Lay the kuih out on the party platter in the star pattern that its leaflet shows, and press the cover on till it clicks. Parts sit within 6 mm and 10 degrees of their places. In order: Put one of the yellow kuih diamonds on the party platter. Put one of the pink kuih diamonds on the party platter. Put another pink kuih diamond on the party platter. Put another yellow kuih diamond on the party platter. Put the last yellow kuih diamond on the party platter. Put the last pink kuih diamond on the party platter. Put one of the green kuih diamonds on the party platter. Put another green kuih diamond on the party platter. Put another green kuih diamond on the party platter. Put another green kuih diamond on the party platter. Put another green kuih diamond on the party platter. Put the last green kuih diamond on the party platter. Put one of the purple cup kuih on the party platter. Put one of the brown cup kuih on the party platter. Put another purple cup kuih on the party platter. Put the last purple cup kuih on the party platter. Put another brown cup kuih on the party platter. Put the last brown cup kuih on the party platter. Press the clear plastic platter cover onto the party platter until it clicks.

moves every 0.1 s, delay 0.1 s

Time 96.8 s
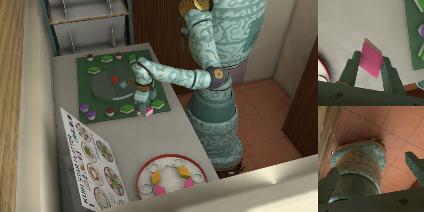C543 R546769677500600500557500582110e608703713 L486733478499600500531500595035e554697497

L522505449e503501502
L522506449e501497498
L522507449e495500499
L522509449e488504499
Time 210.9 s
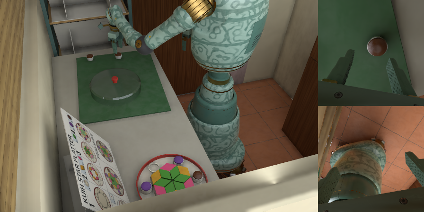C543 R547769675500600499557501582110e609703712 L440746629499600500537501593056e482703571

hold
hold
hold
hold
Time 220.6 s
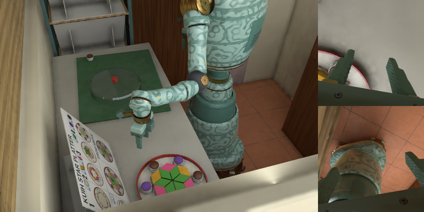C543 R547769676500600500557500582110e609703712 L476746464499600499540502592055e537706502

L474495550
L473495550e491502503
L473495550e488501501
L473495550e486499499
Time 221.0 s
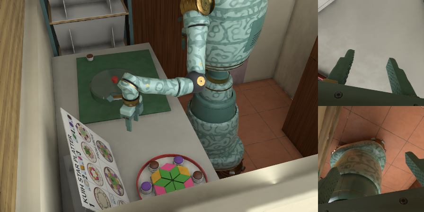C543 R547769676500600500557500582110e609703712 L466744483499600499540502592055e535708504

L473496550e483498498
L473496550e479497499
L474496550e476496500
L474496550e472496501
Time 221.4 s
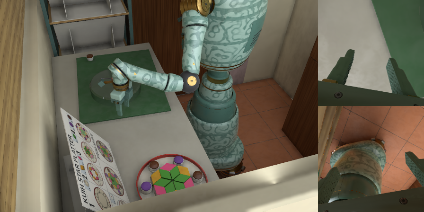C543 R547769676500600500557500582110e609703712 L454742507499600499540501592055e526706503

L473497551e469496503
L473497551e466495506
L473496550501500500500e464495510
L474497550e463496514
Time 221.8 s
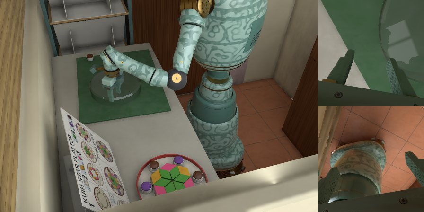C543 R547769676500600500557500582110e609703712 L443741528500600499539501592055e512704506

L473497551e463497518
L473497551e463498523
L473496551e464499529
L474497551e466500535
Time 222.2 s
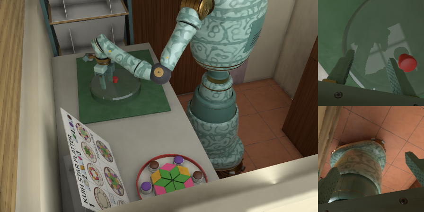C543 R547769676500600500557500582110e609703712 L433740547500600499539501592055e496703515

L473498551e469501541
L473500550e472501545
L474502550e475500549
L474504551e477498551
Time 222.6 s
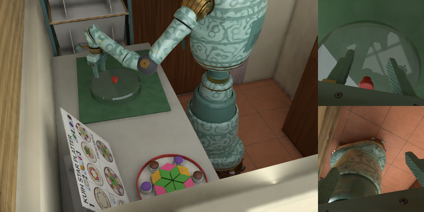C543 R547769676500600500557500582110e609703712 L422740569500600499539501592055e483703535

L474507550500501501500e480494550
L476510547
L480512538
L487514524
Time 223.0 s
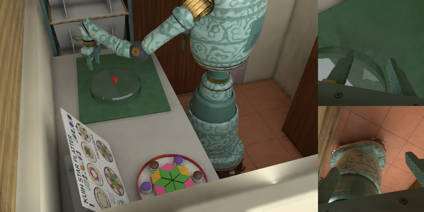C543 R547769676500600500557500582110e609703712 L412745588501600499540501592055e475699555

L494511512
L498505504
hold
hold
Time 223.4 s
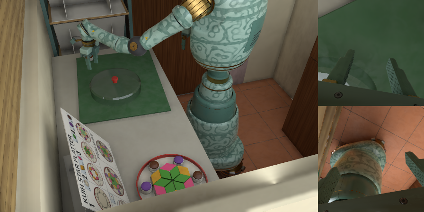C543 R547769676500600500557500582110e609703712 L410748591500600499540501592055e475698558

hold
B503498500
B508494500
B512490500
B517486500
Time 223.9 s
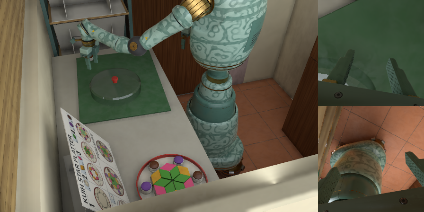C543 R546769679500600500557500582110e608703716 L409748593499600500540501592055e474698561

B521483500
B524481501
B526479501
B527478500
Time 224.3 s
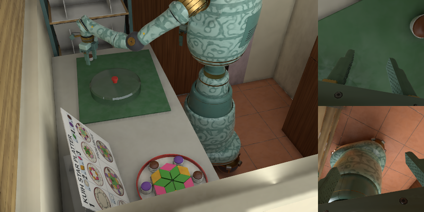C543 R542769690500600500557500582110e604703728 L406748605499600499540501592055e470698574

B527479500
B525480500
B523481500
B520484500
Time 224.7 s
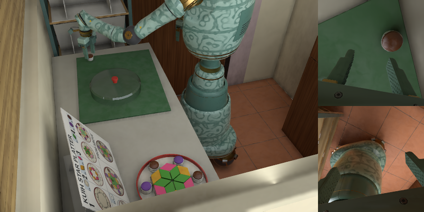C543 R538769706500600500557500582110e600703742 L401748620500600499540501592055e466698587

B516487500
B511491500
B506495500
hold
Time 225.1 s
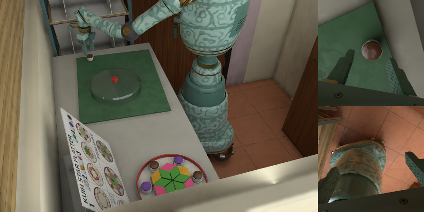C543 R536769712500600499557501582110e598703748 L400748627500600499540501592055e464698593

hold
hold
hold
L500507499
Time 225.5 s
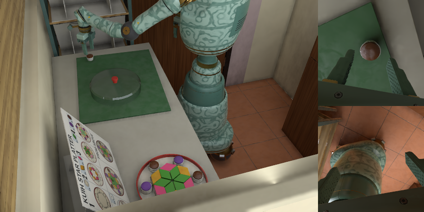C543 R536769712500600500557500582110e598703748 L400748627499600499540501592055e464698593

L501514498
L501518499
L500517500
L500514500
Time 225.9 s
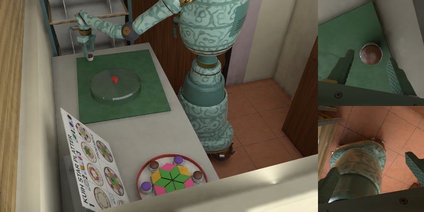C543 R536769712500600500557500582110e598703748 L400755626500600499540501592055e465698594

L501510500
hold
L500501499
hold
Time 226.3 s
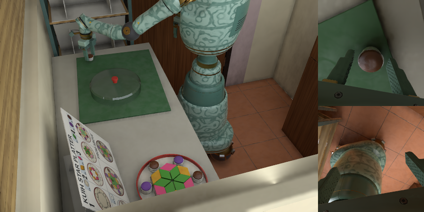C543 R536769712500600500557500582110e598703748 L400758626500600499540501592055e465699594

hold
L500499500500500500480
hold
hold
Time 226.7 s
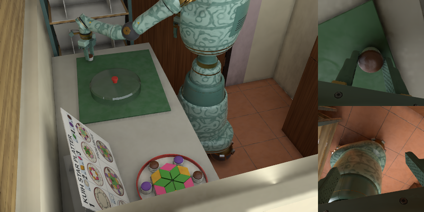C543 R536769712500600500557500582110e598703748 L400758626500600499540501592040e465699594

hold
L501498500
L502490496500499500500
L505481490500497500500
L512476477500494500500
